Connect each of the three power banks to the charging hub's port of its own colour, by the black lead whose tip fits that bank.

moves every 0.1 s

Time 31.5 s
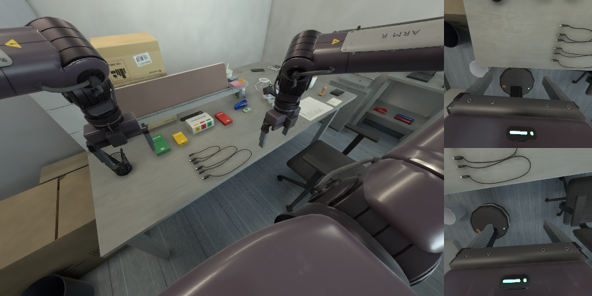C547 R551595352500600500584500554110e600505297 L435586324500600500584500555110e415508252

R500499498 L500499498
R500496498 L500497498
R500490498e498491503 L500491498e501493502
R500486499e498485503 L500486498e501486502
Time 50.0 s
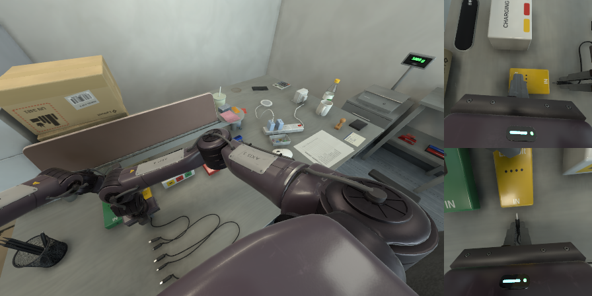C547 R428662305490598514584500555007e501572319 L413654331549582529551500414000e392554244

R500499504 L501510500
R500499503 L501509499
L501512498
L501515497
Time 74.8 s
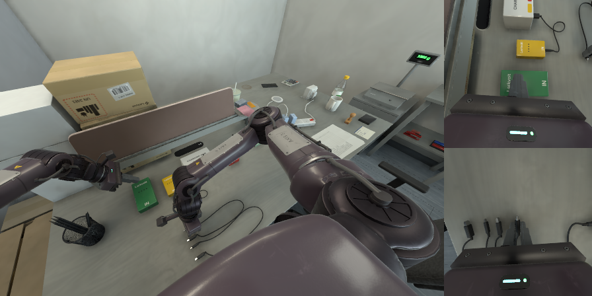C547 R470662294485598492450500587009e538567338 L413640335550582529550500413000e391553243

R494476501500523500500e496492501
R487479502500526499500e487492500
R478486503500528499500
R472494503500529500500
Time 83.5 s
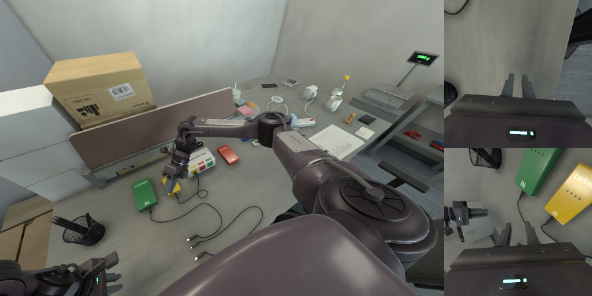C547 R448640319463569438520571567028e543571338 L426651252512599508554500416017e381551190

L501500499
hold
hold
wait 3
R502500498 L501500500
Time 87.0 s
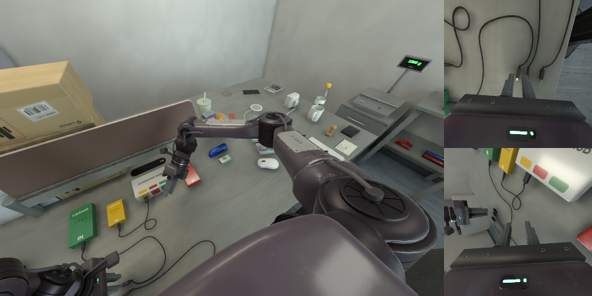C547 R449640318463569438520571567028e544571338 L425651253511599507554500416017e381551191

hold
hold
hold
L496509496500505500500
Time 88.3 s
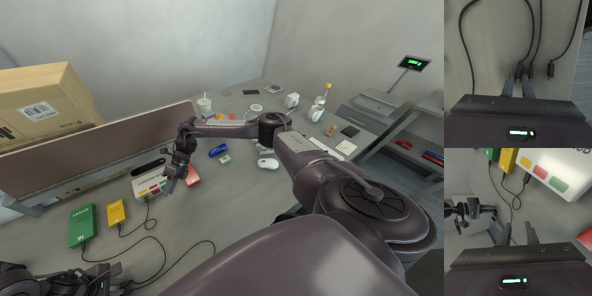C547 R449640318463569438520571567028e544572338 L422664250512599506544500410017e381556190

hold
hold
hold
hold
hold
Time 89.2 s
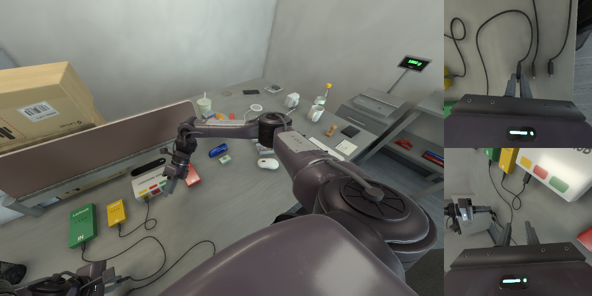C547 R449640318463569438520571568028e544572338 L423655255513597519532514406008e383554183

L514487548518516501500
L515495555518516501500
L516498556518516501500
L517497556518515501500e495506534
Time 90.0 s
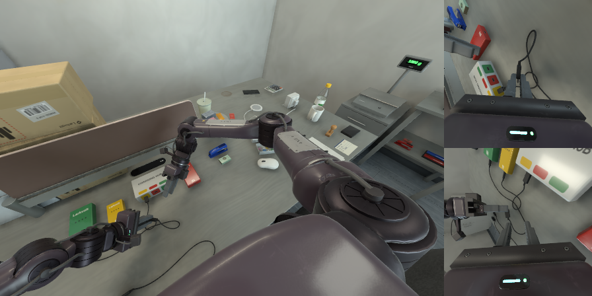C547 R449640318463569438520571567028e544571338 L435651302528578556487561422008e380559207

R497507493 L511498535512510501500e503509524
R494514487 L507498521508506500500e502505515
R492518482 L504499509504503500500
R492518482
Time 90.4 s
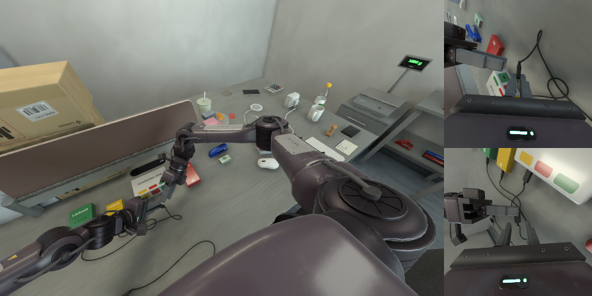C547 R446645313463569438520571567028e542575336 L439650312534570563479570432008e381561213

R493514486
R495510490500500500472
R498505495
hold
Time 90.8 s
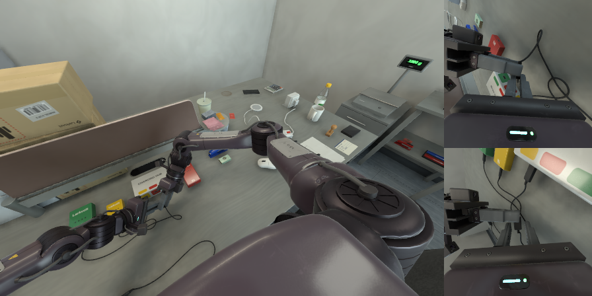C547 R443650309463569438520571567028e539578335 L439650313534570563479571432008e381561214

hold
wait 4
L501499500500500500511
hold
hold
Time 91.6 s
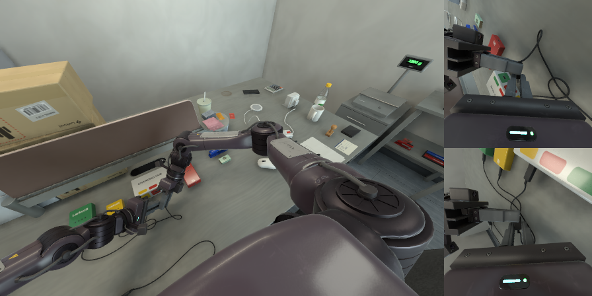C547 R443650309463569438520571567015e539578335 L439650313534570563479570432008e381561214

hold
hold
hold
L495495496497497498500
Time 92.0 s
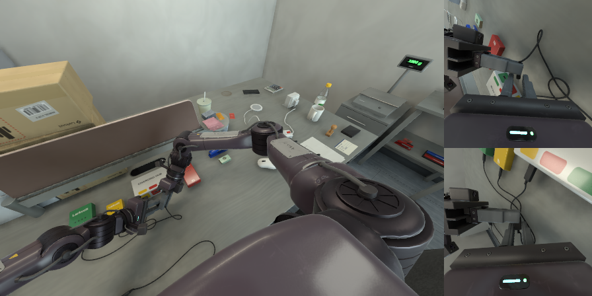C547 R443650309463569438520571567015e539578335 L438650313534571562480570432019e381561214

L485486490492493494500
L480481498488490491495
L482482518484488488500
R501501502503503498500 L486484537481486487490
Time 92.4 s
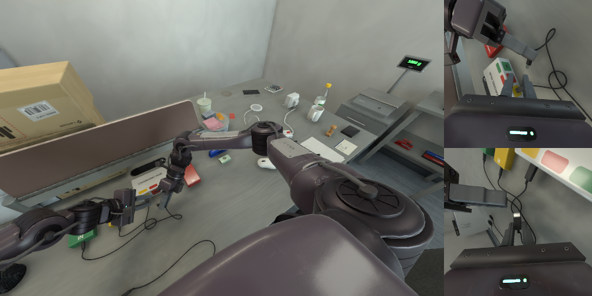C547 R443650310463570439521570568015e539578336 L430642317536577553502556417019e381557214

R501504507507507495500 L489486548481485487500
R502505511511511492500 L491488551481485487487e517496558
R502506513514515489500 L492487551481485487500e524496560
R502506514516517488500 L494494546482485487495e530501557
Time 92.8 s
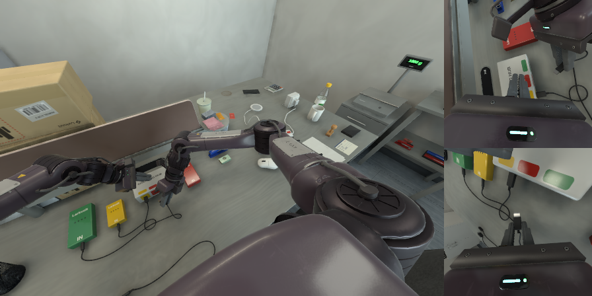C547 R444653314464584460543553573015e541577335 L426637339542582539531527409000e387555237

R502506514516516488500 L496509539483486487500e536508557
R501507514516516488500 L498518532485487489500e541512550
R501507514517517487500 L500521522489490492500
R501506513517517487500 L500516512493493495500
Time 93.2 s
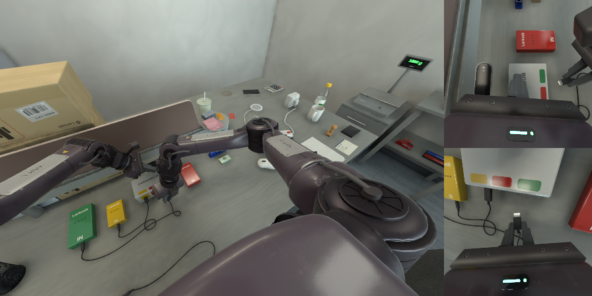C547 R444656320475596490569525568015e535575335 L426646351550582529548501413000e403559257

R500506512516517487500 L500507503
R500505510514515489500 L499500499
R499502507512511492500 L499500498
R499501506508507495500
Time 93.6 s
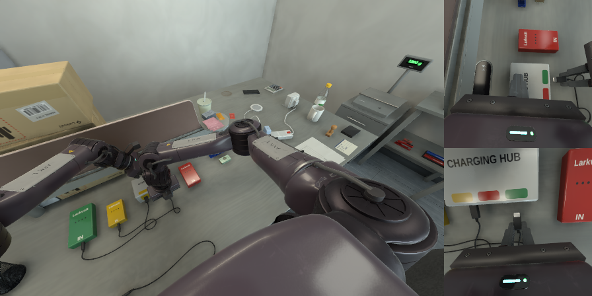C547 R444658325489599513583502555015e522573332 L425647352550582529550500413000e406561260

R499501505
R500500504
R500499501
hold
hold
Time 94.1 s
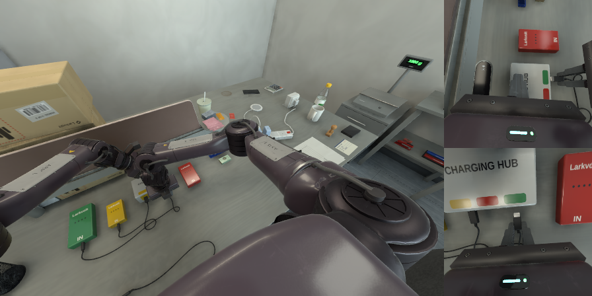C547 R443658326490598515584500554015e520573331 L425647352550582529550500413000e406561260

hold
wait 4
L502498497
hold
hold
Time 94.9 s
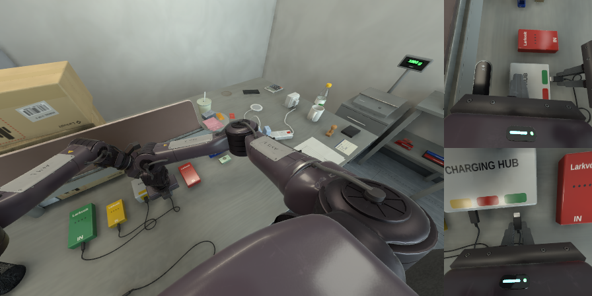C547 R443658326490598515584500554015e520573331 L425646352549582529550501413000e405561259

hold
R500500502 L501504498499500500500
R499500504500500499500 L500509498
R499499504 L500511498
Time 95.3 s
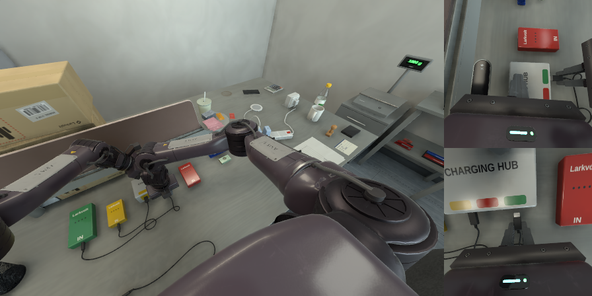C547 R442659327491599514584500554015e519573330 L425648351550582528550500413000e406562260

L500510498
R500499500 L501512497500500500500
L501516496
L501517496
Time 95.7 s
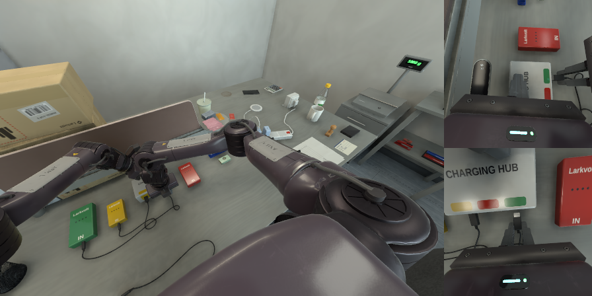C547 R442658329491599515584499554015e518573332 L424649353551581530550501413000e407564262

hold
hold
hold
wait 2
R499500502
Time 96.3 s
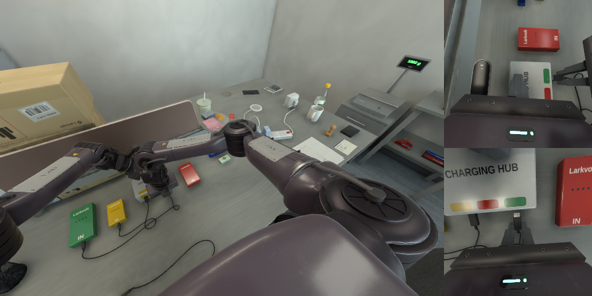C547 R442659329491599515584499554015e518573332 L424649353551581530550500413000e407564262

R499500503
hold
hold
R498500503
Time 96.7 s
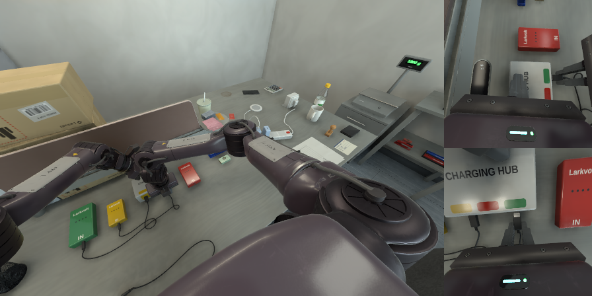C547 R441659330491599515584499554015e517573332 L424649353551581530550500413000e407564262

R497500506499500501500
R497500506
R497500507500500500500
R496500508
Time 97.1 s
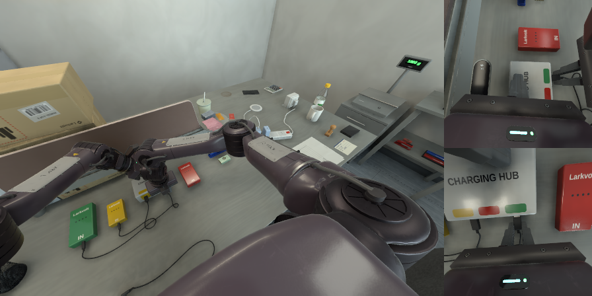C547 R440658332491599513584500555015e517573332 L424649353551581530550501413000e407564263

R495500509 L502518495
R494500511e496495500
R493501512 L502518494
R492501514 L503518494
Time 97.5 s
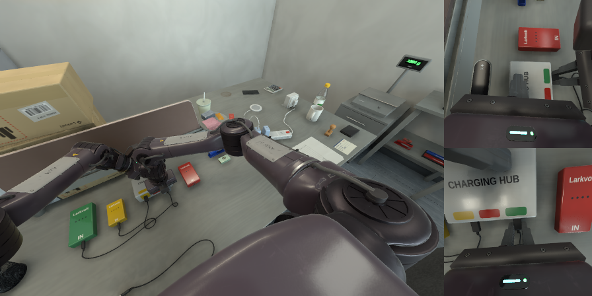C547 R439658333492599512584500555015e515571332 L424649354551581531550502413000e406564263

R492501514 L503518493
hold
hold
hold
R497500507502500501500 L503512496498500500500
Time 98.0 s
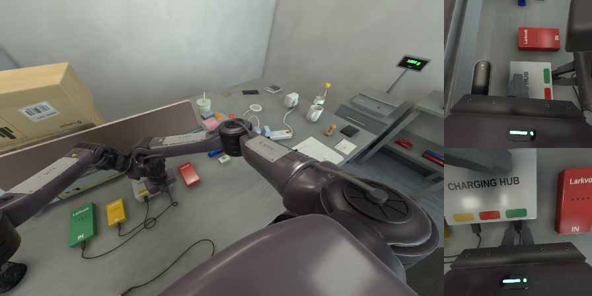C547 R439658333492599512583500555015e514571331 L423649354550581531550502413000e405564262

R500499503500500500510 L502506498499500500500
R501499502 L502505498
L501505498500500501500
hold
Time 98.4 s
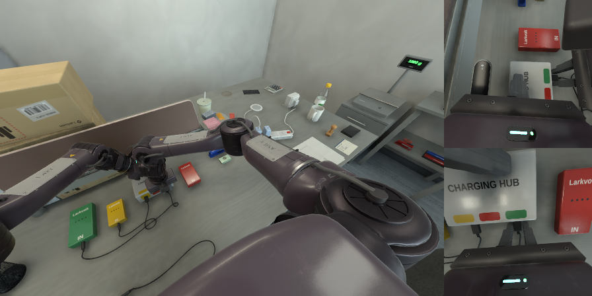C547 R440658333493599511584500555025e516571330 L425649352551580531550502413000e405563260

R501498498500499501500 L500502498
R502487494496495504500 L497490495498500503500
R505474492491491508500 L493477488497499504510
R514470490487487511500 L495474471497499505507
